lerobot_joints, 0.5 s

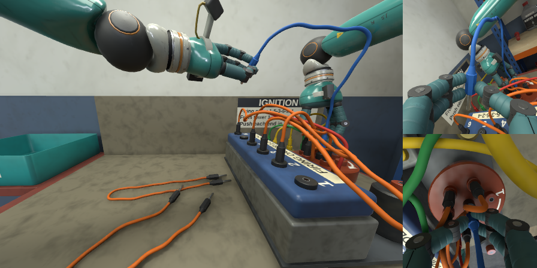R joints 105 64 -100 68 -66 92 -51, 521 -354 975, -24 -4 -97, -31 -95 11, 1, tips 0 -9 143, 12 9 146, -12 11 146. L joints 110 49 -99 108 126 24 28, 513 -131 1147, 39 -92 -2, -74 -30 -61, 10, tips 0 14 145, 12 -12 147, -12 -12 147. Torso joints 469. Base. Head -4 13. Camera 199 -6 1071, 97 -7 -23, -7 -100 0
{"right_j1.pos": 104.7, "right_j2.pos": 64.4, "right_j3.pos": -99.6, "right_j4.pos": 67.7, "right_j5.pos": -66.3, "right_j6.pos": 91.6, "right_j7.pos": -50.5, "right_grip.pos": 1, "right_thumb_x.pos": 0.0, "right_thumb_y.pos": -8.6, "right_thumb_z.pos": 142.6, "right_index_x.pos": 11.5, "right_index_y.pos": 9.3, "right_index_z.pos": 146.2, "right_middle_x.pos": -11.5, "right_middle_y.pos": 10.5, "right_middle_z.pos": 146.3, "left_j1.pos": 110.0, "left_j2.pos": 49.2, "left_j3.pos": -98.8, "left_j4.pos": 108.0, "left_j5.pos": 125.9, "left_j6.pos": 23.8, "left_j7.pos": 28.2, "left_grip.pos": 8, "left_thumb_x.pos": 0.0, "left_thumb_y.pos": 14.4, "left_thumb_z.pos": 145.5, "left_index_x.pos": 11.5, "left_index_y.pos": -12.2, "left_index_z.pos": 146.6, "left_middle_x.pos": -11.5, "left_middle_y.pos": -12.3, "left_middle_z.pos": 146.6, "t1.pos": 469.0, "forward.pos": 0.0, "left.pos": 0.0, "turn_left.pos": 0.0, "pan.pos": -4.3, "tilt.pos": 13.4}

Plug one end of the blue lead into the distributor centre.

{"right_j1.pos": 103.2, "right_j2.pos": 64.1, "right_j3.pos": -100.0, "right_j4.pos": 67.9, "right_j5.pos": -66.8, "right_j6.pos": 90.0, "right_j7.pos": -50.4, "right_grip.pos": 0, "right_thumb_x.pos": 0.0, "right_thumb_y.pos": 10.1, "right_thumb_z.pos": 132.8, "right_index_x.pos": 11.5, "right_index_y.pos": -9.5, "right_index_z.pos": 137.0, "right_middle_x.pos": -11.5, "right_middle_y.pos": -9.1, "right_middle_z.pos": 137.2, "left_j1.pos": 110.4, "left_j2.pos": 49.2, "left_j3.pos": -98.7, "left_j4.pos": 107.8, "left_j5.pos": 126.1, "left_j6.pos": 23.6, "left_j7.pos": 28.2, "left_grip.pos": 0, "left_thumb_x.pos": 0.0, "left_thumb_y.pos": 0.9, "left_thumb_z.pos": 139.3, "left_index_x.pos": 11.5, "left_index_y.pos": -1.6, "left_index_z.pos": 142.5, "left_middle_x.pos": -11.5, "left_middle_y.pos": -0.7, "left_middle_z.pos": 142.2, "t1.pos": 467.6, "forward.pos": 0.0, "left.pos": 0.0, "turn_left.pos": 0.0, "pan.pos": -4.3, "tilt.pos": 13.4}
